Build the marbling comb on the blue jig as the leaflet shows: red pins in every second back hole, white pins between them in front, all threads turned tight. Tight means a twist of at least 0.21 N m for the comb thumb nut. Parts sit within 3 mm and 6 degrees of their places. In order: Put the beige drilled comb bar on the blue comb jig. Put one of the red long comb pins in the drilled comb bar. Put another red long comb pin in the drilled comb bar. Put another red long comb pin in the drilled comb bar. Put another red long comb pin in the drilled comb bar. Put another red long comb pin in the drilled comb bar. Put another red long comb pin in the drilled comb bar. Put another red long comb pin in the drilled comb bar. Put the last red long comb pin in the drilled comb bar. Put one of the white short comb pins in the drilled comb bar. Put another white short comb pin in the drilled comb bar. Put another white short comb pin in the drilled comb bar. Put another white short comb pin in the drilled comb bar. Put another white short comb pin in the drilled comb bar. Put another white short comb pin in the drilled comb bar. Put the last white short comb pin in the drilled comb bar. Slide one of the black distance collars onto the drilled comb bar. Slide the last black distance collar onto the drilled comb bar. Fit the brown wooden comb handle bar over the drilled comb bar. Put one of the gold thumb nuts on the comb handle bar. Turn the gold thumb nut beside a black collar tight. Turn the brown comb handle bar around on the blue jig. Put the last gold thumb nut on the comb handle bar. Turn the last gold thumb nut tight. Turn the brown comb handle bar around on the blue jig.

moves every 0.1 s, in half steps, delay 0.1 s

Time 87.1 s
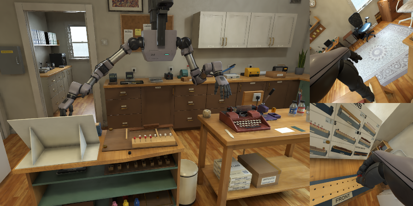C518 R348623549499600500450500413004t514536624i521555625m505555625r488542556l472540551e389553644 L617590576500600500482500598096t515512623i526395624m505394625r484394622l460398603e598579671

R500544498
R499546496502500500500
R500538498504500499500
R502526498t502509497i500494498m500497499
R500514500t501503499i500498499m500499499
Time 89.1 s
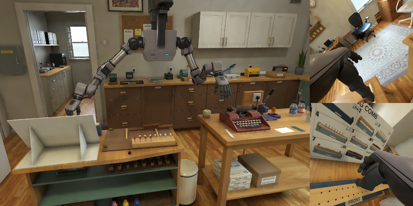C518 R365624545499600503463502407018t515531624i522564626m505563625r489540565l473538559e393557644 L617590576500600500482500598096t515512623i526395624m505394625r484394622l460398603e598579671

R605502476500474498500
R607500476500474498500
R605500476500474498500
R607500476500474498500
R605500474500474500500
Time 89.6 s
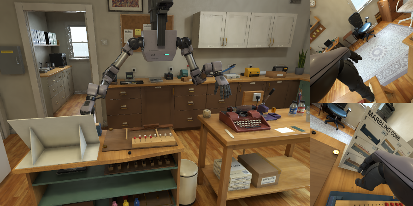C518 R394624539499600502486502401018t515531624i522564626m505563625r489540566l473538560e404567643 L617590576500600500482500598096t515512623i526395624m505394625r484394622l460398603e598579671

R605500476500474500500
R605500476498474498500
R607500476498474498500
R607502476500474498500
R604502476500474500500
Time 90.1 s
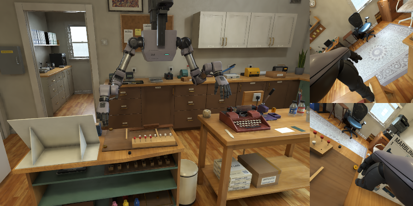C518 R423624532499600501511501401018t515531624i522564626m505563625r489540566l473538560e422576637 L617590576500600500482500598096t515512623i526395624m505394625r484394622l460398603e598579671

R605500476500474500500
R605500476500474498500
R605500476500474498500
R607500476500474500500
R607500476500474500500
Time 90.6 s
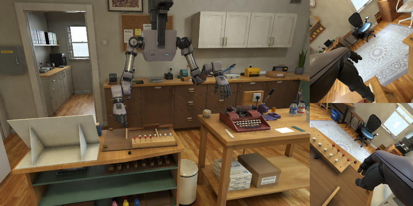C518 R451625526500600501534501406018t515531624i522564626m505563625r489540566l473538560e442579628 L617590576500600500482500598096t515512623i526395624m505394625r484394622l460398603e598579671

R604500476500476498500
R604500476500476498500
R607500476498474500500
R598508477498476500500
R586522481500478500500
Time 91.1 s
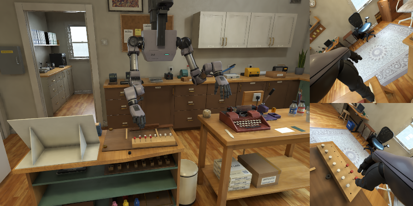C518 R479625519500600500555500417018t515531624i522564626m505563625r489540566l473538560e462575618 L617590576500600500482500598096t515512623i526395624m505394625r484394622l460398603e598579671

R561534488500486498500
R527542493500494498500
R506538499
R500518500498500500500
hold
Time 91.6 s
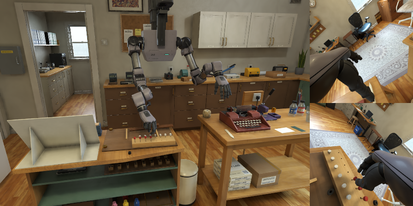C518 R492633516500600500564500423018t515531624i522564626m505563625r489540566l473538560e470570611 L617590576500600500482500598096t515512623i526395624m505394625r484394622l460398603e598579671

R500502500
hold
hold
hold
R500502502
R500514500
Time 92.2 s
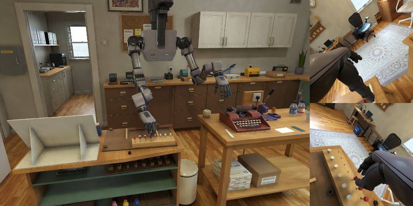C518 R493634516500600499564500423018t515531624i522564626m505563625r489540566l473538560e470570612 L617590576500600500482500598096t515512623i526395624m505394625r484394622l460398603e598579671

R502526500t500501500i500498500m500499500
R500528498t500504500i499494500m500496500
R500524500
R500514500500500500500t500504500i499494499m500496500
Rt500504500i499494499m500496500
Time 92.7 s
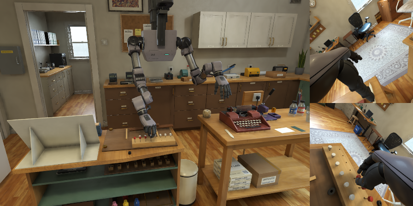C518 R493639516500600500564500423011t515533624i521559626m505560625r489540566l473538560e470568610 L617590576500600500482500598096t515512623i526395624m505394625r484394622l460398603e598579671

Rt500504500m500496500
Rt500499500i500499500m500495500
R500500500t500503499m500499500
Rt501509497i500497499m500498498r500500498l500500498
R500496500t501511497m500498498r500500497
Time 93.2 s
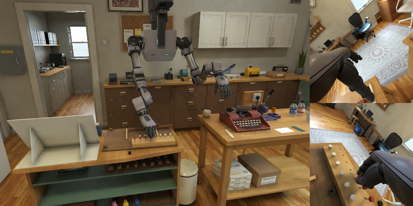C518 R493640516500600500564500423006t515534625i521555625m505556626r489540566l473538560e470568610 L617590576500600500482500598096t515512623i526395624m505394625r484394622l460398603e598579671

R500472500t501509497i500496498m500497498l500500497
R498446500t500508498i500495498m500495498r500500497
R492426501500502500500r500500497l500500498
R481420505502504500500t500509498l500500498
R453430512502512500500t501511496i500495498m500494497r500500497l500500498
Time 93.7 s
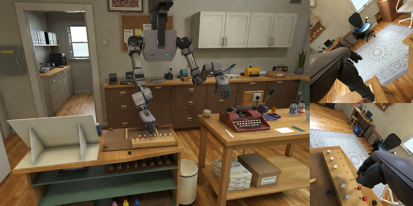C518 R492630516500600499564499423004t515537624i521555625m505557625r489540562l473538556e470570613 L617590576500600500482500598096t515512623i526395624m505394625r484394622l460398603e598579671

R426450519500520500500t502512496i500494498l500500498
R405470524500524500500r500501497l500501498
R397486526502526500500l500501498
R393494526502528500500t501511496r500501498l500501498
R395496528500526500500
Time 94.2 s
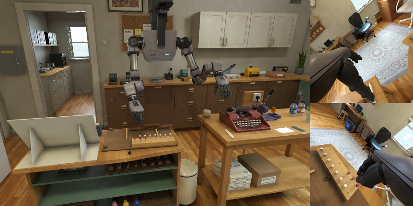C518 R470617522500600500547500412003t515537624i521554625m505557625r488541557l473539553e454578623 L617590576500600500482500598096t515512623i526395624m505394625r484394622l460398603e598578671

R395496528500526500500
R395494526500528500500r500501499l500501499
R393494526500528500500
R395494528502526500500
R395494528500528502500
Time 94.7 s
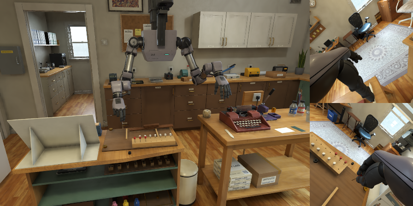C518 R444616528501600499526499403003t515537624i521554625m505557625r488542556l472540551e436579632 L617590576500600500482500598096t515512623i526395624m505394625r484394622l460398603e598578671

R395494526500528502500
R393494528500528500500
R395492526500526500500
R397494528500526500500
R393494528500528500500
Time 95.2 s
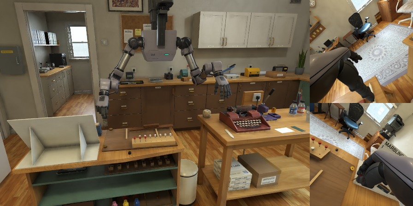C518 R416614536500600500501500400003t515537624i521554625m505557625r488542556l472540551e412572641 L617590576500600500482500598096t515512623i526395624m505394625r484394622l460398603e598578671

R393494528500528500500
R393494526500528502500
R397494528500526502500
R395494528500528500500
R393494528500528500500
